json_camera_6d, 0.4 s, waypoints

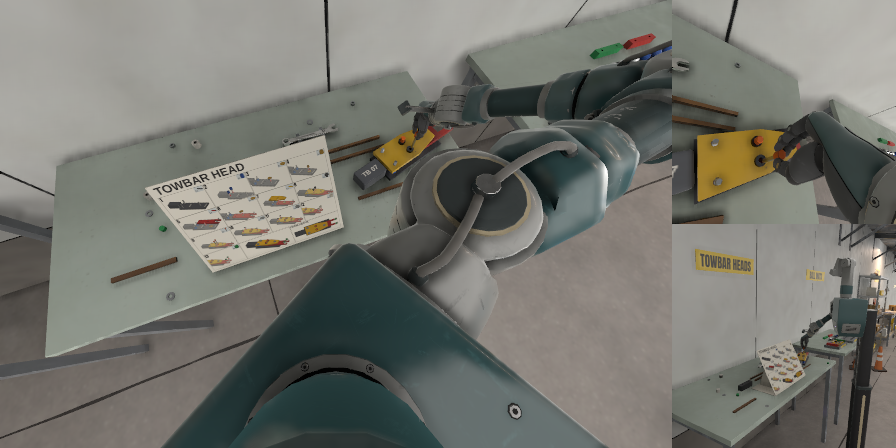R 255 -283 749, 2 37 93, 7 -93 36, 8, tips 15 34 124, 23 56 125, 6 56 126, -10 43 56, -22 42 51. Base. Head -49 69. Camera 732, 0 -36 -93
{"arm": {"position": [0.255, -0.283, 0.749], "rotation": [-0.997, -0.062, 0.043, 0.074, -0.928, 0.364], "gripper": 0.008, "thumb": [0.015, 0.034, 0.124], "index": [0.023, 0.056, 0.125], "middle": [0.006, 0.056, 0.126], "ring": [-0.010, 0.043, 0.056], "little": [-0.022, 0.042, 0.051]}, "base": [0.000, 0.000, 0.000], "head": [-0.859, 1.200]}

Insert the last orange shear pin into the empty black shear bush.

{"arm": {"position": [0.253, -0.284, 0.755], "rotation": [-0.997, -0.063, 0.041, 0.073, -0.934, 0.348], "gripper": 0.000, "thumb": [0.015, 0.045, 0.121], "index": [0.022, 0.050, 0.123], "middle": [0.006, 0.049, 0.122], "ring": [-0.010, 0.042, 0.056], "little": [-0.022, 0.042, 0.051]}, "base": [0.000, 0.000, 0.000], "head": [-0.858, 1.200]}
